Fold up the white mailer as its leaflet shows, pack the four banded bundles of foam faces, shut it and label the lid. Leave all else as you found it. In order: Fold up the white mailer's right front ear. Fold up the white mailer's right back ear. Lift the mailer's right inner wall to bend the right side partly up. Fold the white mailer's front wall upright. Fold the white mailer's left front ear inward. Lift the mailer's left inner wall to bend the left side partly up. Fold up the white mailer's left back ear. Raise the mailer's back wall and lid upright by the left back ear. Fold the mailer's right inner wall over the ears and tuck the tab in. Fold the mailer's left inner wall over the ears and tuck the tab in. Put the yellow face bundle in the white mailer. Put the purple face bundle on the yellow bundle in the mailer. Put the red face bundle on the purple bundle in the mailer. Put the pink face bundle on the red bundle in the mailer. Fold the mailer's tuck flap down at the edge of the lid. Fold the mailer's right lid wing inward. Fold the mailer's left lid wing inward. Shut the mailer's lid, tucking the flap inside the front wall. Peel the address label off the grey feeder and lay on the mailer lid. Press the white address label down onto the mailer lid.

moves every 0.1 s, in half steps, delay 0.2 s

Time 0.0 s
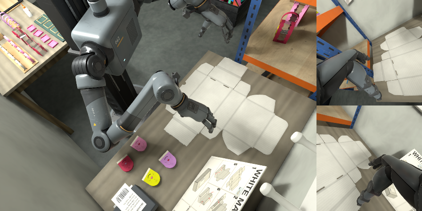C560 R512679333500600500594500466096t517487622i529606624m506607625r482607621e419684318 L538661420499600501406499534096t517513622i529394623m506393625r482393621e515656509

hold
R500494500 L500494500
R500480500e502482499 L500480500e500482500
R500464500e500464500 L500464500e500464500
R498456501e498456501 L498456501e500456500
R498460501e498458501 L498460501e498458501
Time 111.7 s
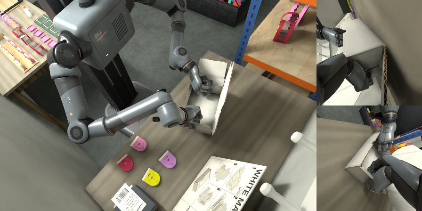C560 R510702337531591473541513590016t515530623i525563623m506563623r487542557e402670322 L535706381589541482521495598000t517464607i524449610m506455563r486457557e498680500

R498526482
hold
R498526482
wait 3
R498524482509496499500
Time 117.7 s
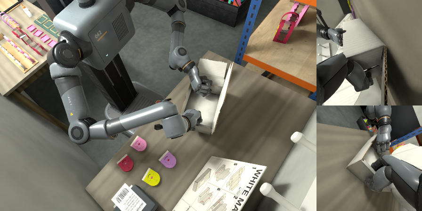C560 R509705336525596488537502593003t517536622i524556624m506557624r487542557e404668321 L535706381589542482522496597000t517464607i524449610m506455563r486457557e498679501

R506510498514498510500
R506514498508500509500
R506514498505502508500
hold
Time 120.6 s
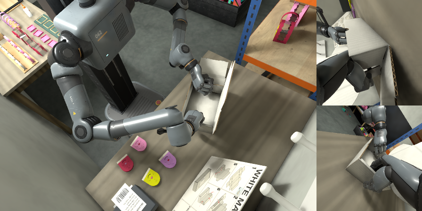C560 R510703336522598500535492593020t517528624i525565625m506565624r487540569e408667322 L536706382586550486520493598000t517467608i524447611m506455563r486457557e500677500

L490452504506496517500t500507500m500501507r500501505
Rr500503506 L488444503507496522500t500500499i500497499m500500506r500501505
Rr500502506 L488448503507496519500t500496500
Rr500501505 L490462504507496515500m500500503r500501503e524472490
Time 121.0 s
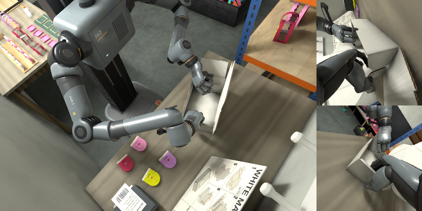C560 R510703335522598500535492593020t517528624i525565625m506565624r487541569e408667322 L534699383581558490518492598017t517478608i526433609m506457570r487458562e504673499

L494476501505498511500r500501502
L499484498503498508500m500500501
Rr500500505 L501492497
Rr500500504
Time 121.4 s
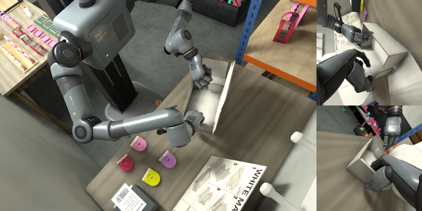C560 R510703336521598500535492593020t517528624i525565625m506565624r487542569e408667322 L531690384574567494517490598014t517475608i526433609m506457575r487460566e509667497

L503504498501500502500
Rr500499504
Rr500499503
Rr500499503
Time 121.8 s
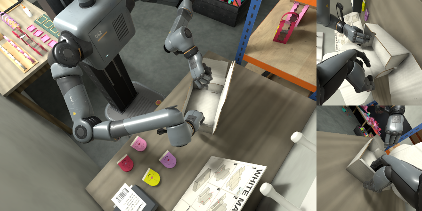C560 R510703336521598500535492593020t517528624i525565625m506565624r487541568e408667322 L531689384573569495517490598013t517474608i526433609m506457575r487460567e510666496

Rr500499503 Lt500503504i500496506m500500504
Rr500499503 Lt500512512i501484514m500497520
Lt500527515i502470515m500476541
Rr500499504 Lt500534510i503470509m500445544
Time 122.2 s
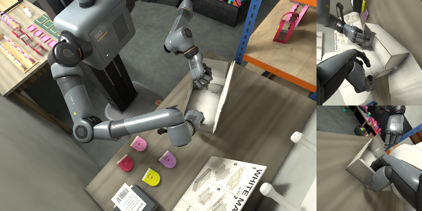C560 R510704336521598500535492594020t517528624i525565625m506565624r487540566e408667322 L531689384572569495517490598014t517475609i526432610m506457576r487460567e510666496

Li502478501m500446529
Li501490498m500463510
Lt500505499m500481500
hold
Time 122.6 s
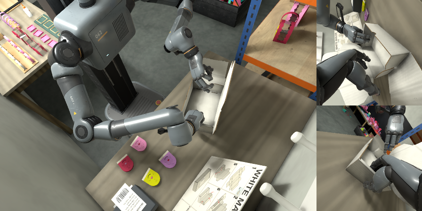C560 R510704336521598500534492594020t517528624i525565625m506565624r487540566e408667322 L531689384572569495517490598087t517508623i529398625m506412625r487460567e510666496

hold
L504498510497500507500t500496501i500501500m500501499
L506494525495498515500t500490502i499507500m500508499
L509490537495496522500t500485502i499510500m500511500
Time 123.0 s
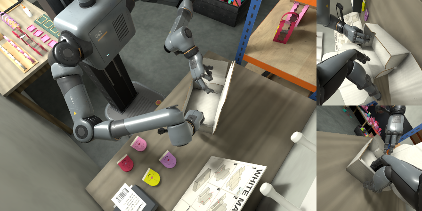C560 R510704336521598500534492594020t517528624i525565625m506565624r487539566e408667322 L531689384572569495517490598096t516513622i529397624m506393625r487460567e510666496

R496526498 L510488543494496525500i499509499m500512500
L511488547493496526500i499509499m500512500
Rr500500504 L509490549494496528500i499511500m500512500
L509490549494498528500t500497498i499512500m500512500
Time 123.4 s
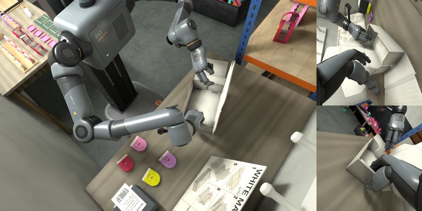C560 R510704336521598500534492594020t517528624i525565625m506565624r487539566e408667322 L532687391562578493516497599078t516500625i528408625m506404625r487460567e508662505

L511490547494498528500t500493499i499512500m500512500
Rr500501504 L511490547494496528500t500490500i499512500m500512500
L510490546494496528500t500489500i499512500m500512500
L510490546494496528500t500489500i500505500m500510500
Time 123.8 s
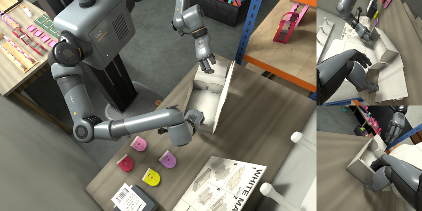C560 R510704336521598500534492594020t517528624i525565625m506565624r487539566e408667322 L533684402546588489513506599057t517494624i526421625m506419625r487460567e504652519

L511490547494496528500t500490500i500504500m500505500
L511490547495496527500t500490500i500502500m500503500
L511490547494496528500t500497499i500504499m500503499e470448531
L511492547494496528500t501488497i499508498m500508497r500500498e471464525
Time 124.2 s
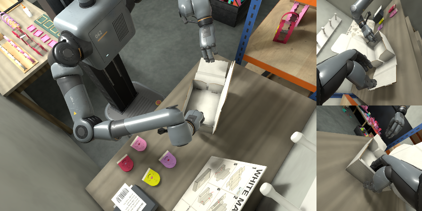C560 R510704336521598500535492594020t517528624i525565625m506565624r487540566e408667322 L534682413528595484508514599033t517481624i526431625m506431625r487460567e498640529

L511490547494496528500t500497500i500499500m500501500r500499500
L510490546494496528500t500493499i500502500m500502500r500500499
L512488545494496528500t499503501i500496501m500496501r500500501
L510492539496498524500t500502501m500497501
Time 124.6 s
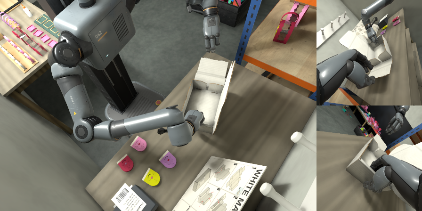C560 R510704336521598500535492594020t517528624i525565625m506565624r487540566e408667322 L536679424510597480502520598018t517471622i525437624m506437623r487460566e491633535

L509494530497498518500e487520506
L507498519497500511500e492510503
L505500511498500508500
Rr500500505 L503500505
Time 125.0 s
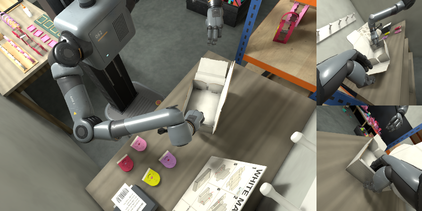C560 R510704336521598500535492594020t517528624i525565625m506565624r487540566e408667322 L537677432494597475496525597024t517473624i525433625m506433625r487460566e487640537

L502500499
hold
hold
hold
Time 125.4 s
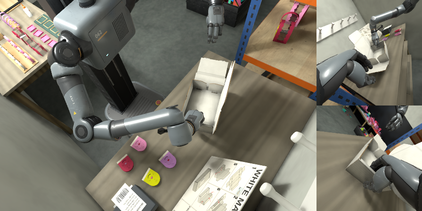C560 R510704336521598500535492594020t517528624i525565625m506565624r487540566e408667322 L537676434491596474495526596024t517474624i525433625m506433625r487460566e486641538

hold
L502500496
hold
L502500496
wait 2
L503522498501496502500
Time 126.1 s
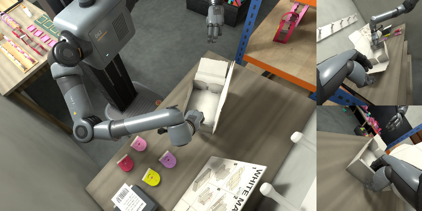C560 R510704336521598500535492594020t517528624i525565625m506565624r487540566e408667322 L537676434491596474495526596024t517474624i525433625m506433625r487460566e486641538

L503544498501492502500
L506564499500488504500
L507576500500488504500e493504504
L510582501502486503500e495506503
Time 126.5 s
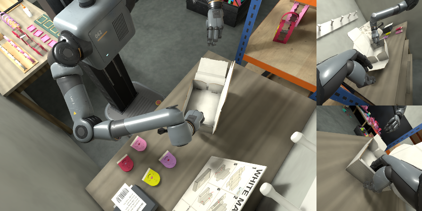C560 R510704336521598500535492594020t517528624i525565625m506565624r487540566e408667322 L537682434491596474491525596024t517474624i525433625m506433625r487460566e485642538

L509580499502486503500e497514499
Rr500499505 L506568499502488503500e499514498
L504550495501492502500e501510497
L500514477500498500500
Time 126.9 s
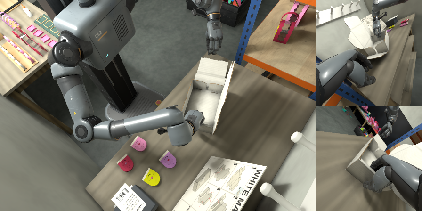C560 R510704336521598500535492594020t517528624i525565625m506565624r487540566e408667322 L538699435490596474481524595024t517474624i525433625m506433625r487460566e484644538

Rr500500505 L494482457497504499500
R496526493 L492466446496510498500
L494464445498512497500
L497462446498514497500
